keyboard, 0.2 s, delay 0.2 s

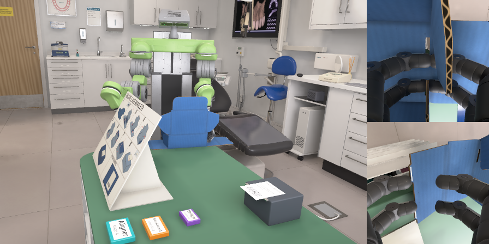R -184 444 1257, 45 88 12, 85 -47 23, 27, tips 18 -26 129, 18 17 128, -18 16 129, -18 -22 130. L 104 474 1328, 0 100 -2, 97 0 25, 0, tips 18 8 127, 18 -3 127, -18 -7 128, -18 7 128. Base. Camera 1216, 1 27 96, 100 -3 0

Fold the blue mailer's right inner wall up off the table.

R> d2 r8 i2 l7 x7 thumb 0 1 1 ring 0 1 1
